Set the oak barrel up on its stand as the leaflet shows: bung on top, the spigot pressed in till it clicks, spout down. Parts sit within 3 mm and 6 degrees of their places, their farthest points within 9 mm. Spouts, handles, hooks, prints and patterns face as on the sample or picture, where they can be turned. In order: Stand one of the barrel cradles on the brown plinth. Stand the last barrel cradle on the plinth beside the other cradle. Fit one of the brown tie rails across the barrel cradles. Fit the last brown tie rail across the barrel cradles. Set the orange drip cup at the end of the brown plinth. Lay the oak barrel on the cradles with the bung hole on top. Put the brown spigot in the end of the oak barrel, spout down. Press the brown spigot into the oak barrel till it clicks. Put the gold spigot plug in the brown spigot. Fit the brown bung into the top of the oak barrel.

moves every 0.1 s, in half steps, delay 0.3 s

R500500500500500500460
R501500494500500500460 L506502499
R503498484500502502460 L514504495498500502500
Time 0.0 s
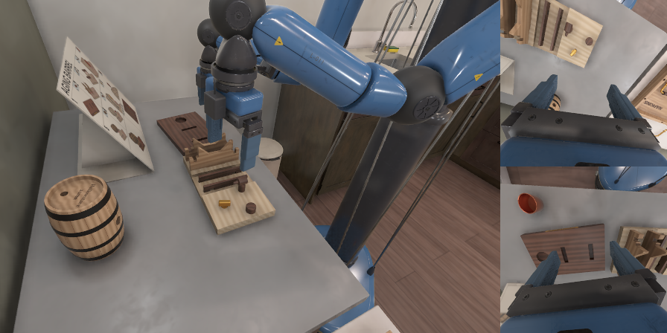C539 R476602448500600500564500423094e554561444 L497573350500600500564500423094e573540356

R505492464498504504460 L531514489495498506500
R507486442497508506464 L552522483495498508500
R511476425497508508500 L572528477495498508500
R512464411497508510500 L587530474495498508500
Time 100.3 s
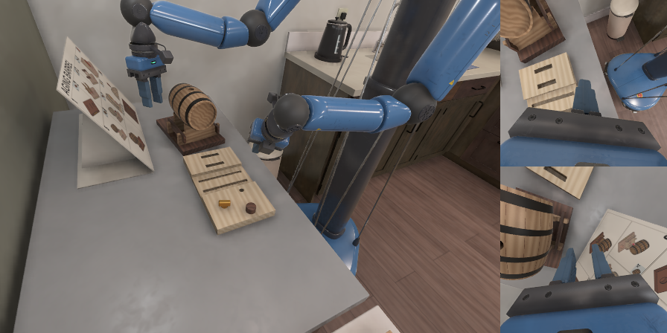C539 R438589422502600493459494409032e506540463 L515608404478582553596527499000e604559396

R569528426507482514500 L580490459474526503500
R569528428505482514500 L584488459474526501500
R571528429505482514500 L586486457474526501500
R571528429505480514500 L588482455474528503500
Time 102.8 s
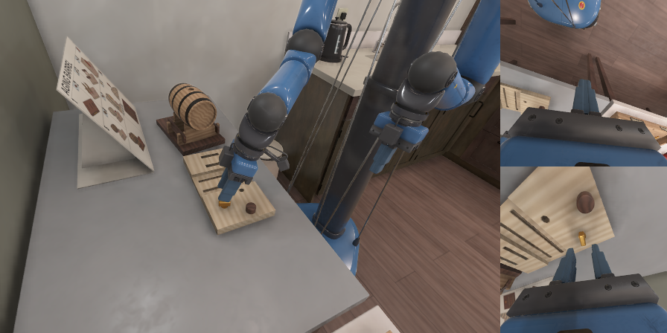C539 R494614361466594496512500401032e541544437 L584593370491599492563500422000e650556422

R500512500
hold
hold
R500498500500500500468
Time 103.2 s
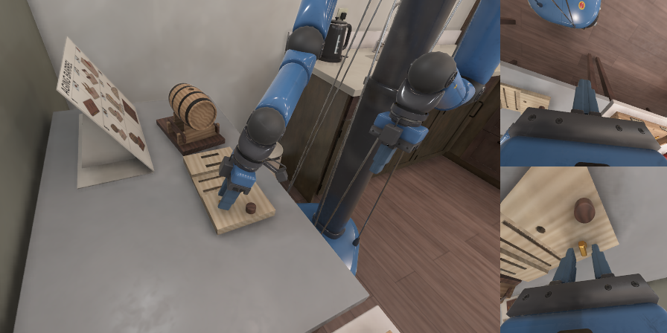C539 R494620361466594497509500400032e540542435 L584593370491599493563500422000e650556422

hold
hold
hold
hold
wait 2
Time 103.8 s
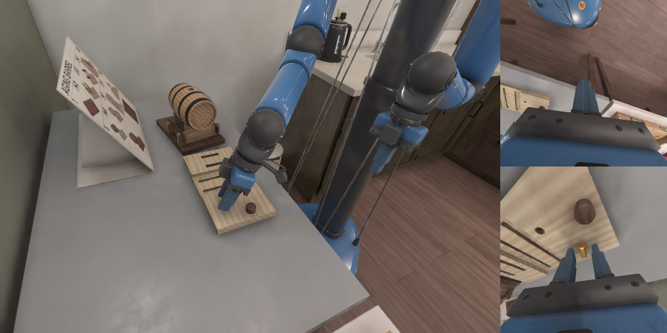C539 R494620361466594497509500400024e540542435 L584593370491599493563500422000e650556422

hold
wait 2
R500496500 L492500506502498500500
R500490500 L480502513506496500500
R500480500 L461506527512490500500
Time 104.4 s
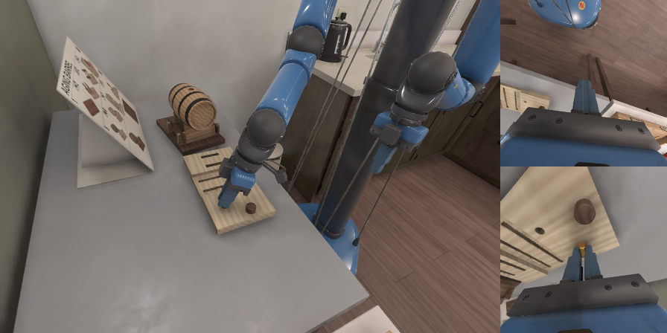C539 R494620361466594497509500400010e540542435 L584593370491599493563500422000e650556422

R500470502 L443508538518484501500
R498462504 L426506547524480501500
R492458508 L414504551526476499500
R479456519 L408502555526474499500
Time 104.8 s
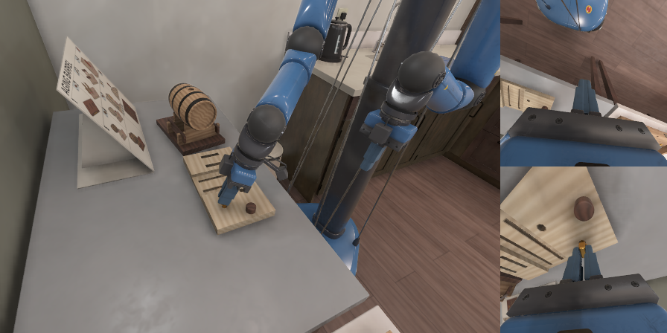C539 R494616361466594497509500400010e541543436 L576594375491600500568507427000e647558415

R467458533502498500500 L406498555528474499500
R452458550502496500500 L404492555528474499500
R440456564504496502500 L404488555528474499500
R433454572504496502500 L404484555528474499500
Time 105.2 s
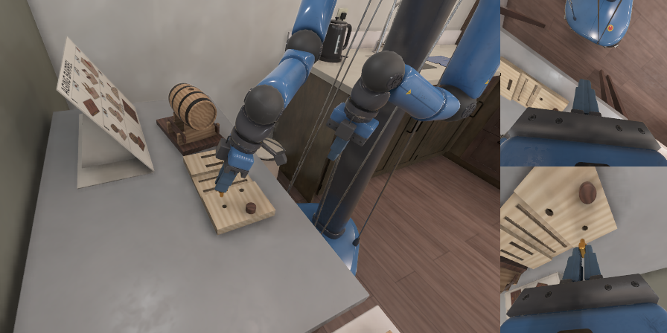C539 R490607365466594497510500400010e540546441 L557595387490598518581518444000e633562405

R433454576502496502500 L404480553526474499500
R437458578502496502500 L406476549526474499500
R439458578502494502500 L408474549528474497500
R439458580500494502500 L410472549528474497500
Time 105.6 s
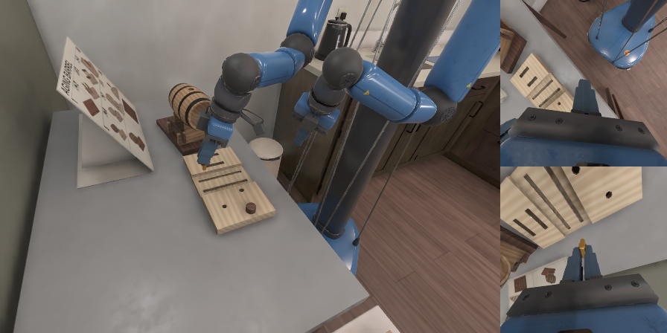C539 R476597381465594497513502401010e537550450 L536592399487593535590526465000e617562399

R441458582500494502500 L412472547528474499500
R441458582500492502500 L414470547528476499500
R443462582500492502500 L416468545530476497500
R443464584500492504500 L420470545530474497500
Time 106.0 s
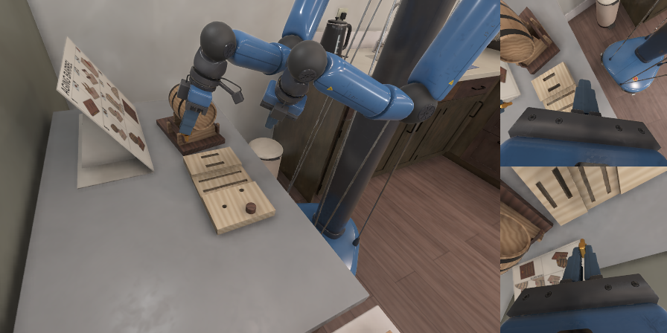C539 R462588398464593496518502402010e534553459 L516586409481585550595528489000e602559397

R443466586500490506500 L422472543528474497500
R443468586500490506500 L424472541528476497500
R445470588500490506500 L428472541528476497500
R447476590500488506500 L431476540528474497500
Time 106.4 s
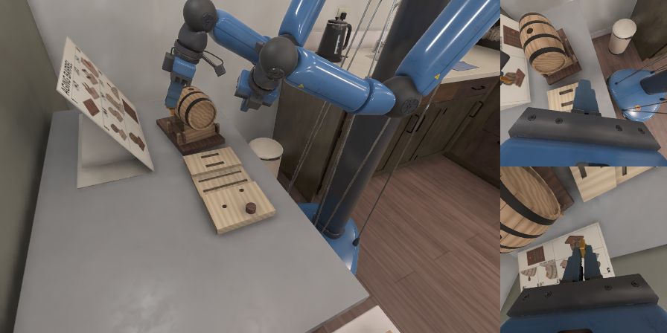C539 R449580417462592492525502403010e531554466 L498580420473573563596525512000e591555396

R449482594500486506500 L433478538528474497500
R454486596502486504500 L437482538526474497500
R460494597502486504500 L439486536526474497500
R470508597502484502500 L443494534526474497500
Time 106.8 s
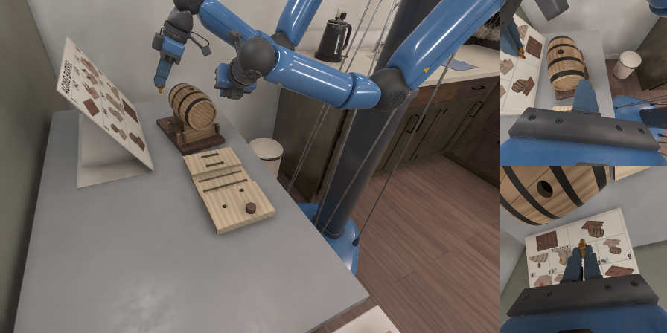C539 R437575437459591488534503406010e527555474 L483575429463560571593516534000e583552397

R485522596502482498500 L447500530524474497500
R507536588502480494500 L455508530518478497500
R525546575502478490500 L461514527512484496500
R540550549502480490500 L471520523508490498500
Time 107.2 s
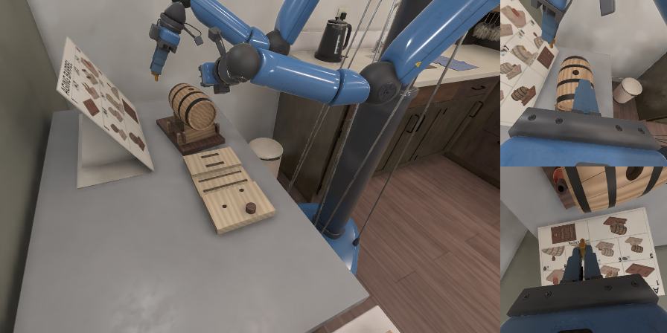C539 R431577458461591484545504411010e526555482 L471573437452548574585505553000e579550399

R545546524502484490500 L481522519
R540534499502490492500 L490516512
R531522485 L496508506
R521512485500498498500 L498504502
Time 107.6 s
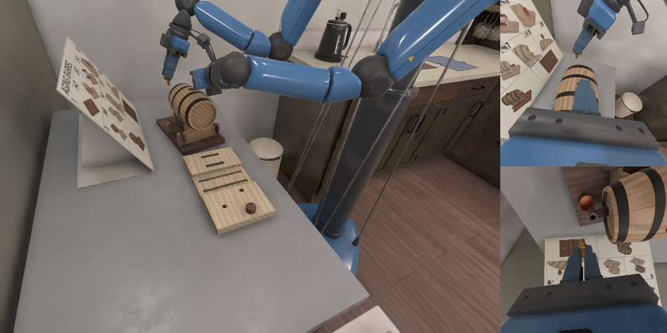C539 R438587470470593480558501419010e531557486 L464578443447544573581500559000e575547401

R510506488
R504502494
hold
hold
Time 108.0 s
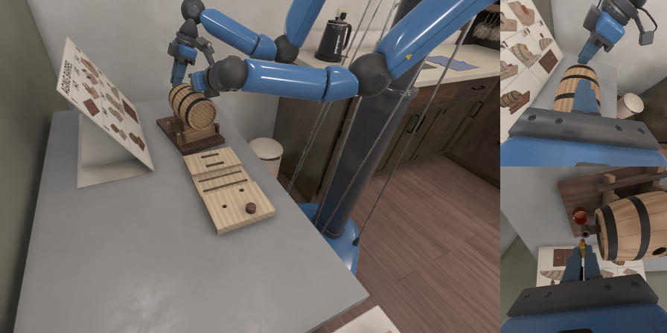C539 R443590467472594480560501420010e535558486 L463579443447543573581500559000e574547401

hold
hold
R502502498502500500500 L502502500
R504506498502502500500 L502506500
R506510498502502500500 L500510500502500500500
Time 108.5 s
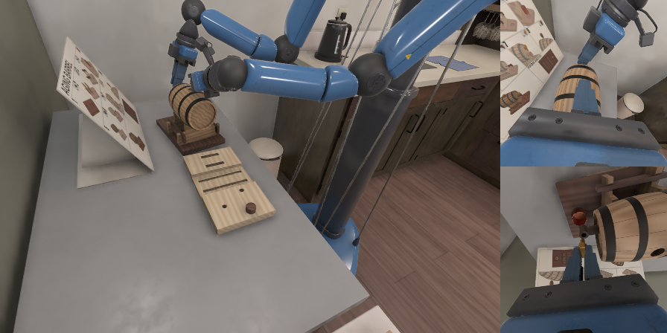C539 R443591467473594480560500420010e535559486 L463579443447544572581500559000e574547401

R504510498 L500510498
R504510498 L500508498
R504510500 L500508498
R502510500 L500510500
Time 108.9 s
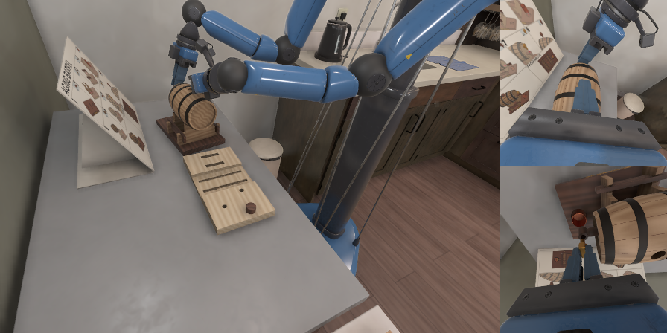C539 R444592466472594481560502420010e536559486 L463581443447543573580499559000e574547401

R500510500 L502514500
R500512500 L502518500500500498500
R498516500 L500524500
R498520500 L500526500
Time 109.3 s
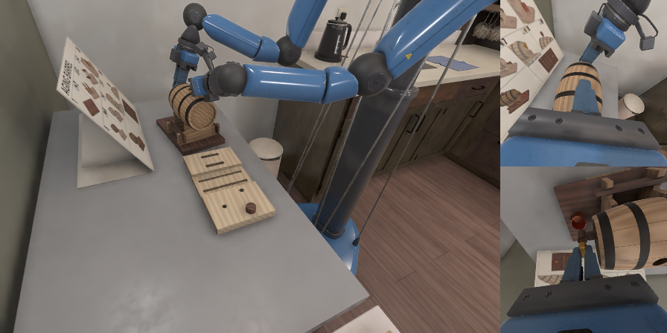C539 R444594466472594481560502420010e537559486 L463581443446542573580500559000e573546401

R498526500
R498530500 L498526502
R498528502
R498532502
